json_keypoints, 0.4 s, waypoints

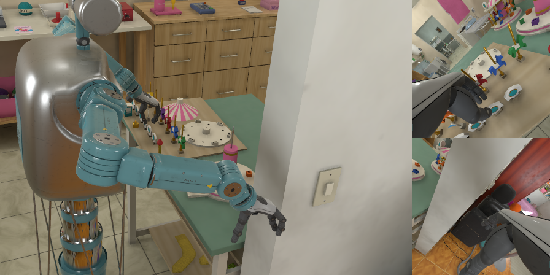R 347 -570 265, 0 0 -100, 100 0 0, 96, tips 15 -12 123, 21 106 124, 4 106 125. L 371 399 82, 0 0 -100, -100 1 0, 20, tips 15 -29 124, 21 -64 125, 4 -64 125. Base. Camera -193 -1385 1084, 37 79 -50, 92 -39 7
{"right": {"points": [346.9, -570.3, 385.0, 288.9, -570.2, 265.0, 404.9, -570.3, 265.0], "thumb": [15.0, -12.0, 123.1], "index": [21.2, 105.6, 124.2], "middle": [4.0, 106.3, 125.3]}, "left": {"points": [371.3, 398.9, 201.9, 350.9, 398.6, 82.0, 390.7, 398.4, 81.8], "thumb": [15.3, -29.2, 124.4], "index": [21.0, -63.9, 125.4], "middle": [4.0, -64.3, 125.1]}, "base": [0.0, 0.0, 0.000]}

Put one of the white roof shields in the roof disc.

{"left": {"points": [372.7, 396.8, 168.9, 351.4, 396.9, 49.2, 391.2, 397.0, 48.7], "thumb": [15.4, -29.6, 124.5], "index": [20.9, -63.2, 125.4], "middle": [4.1, -64.4, 125.1]}}
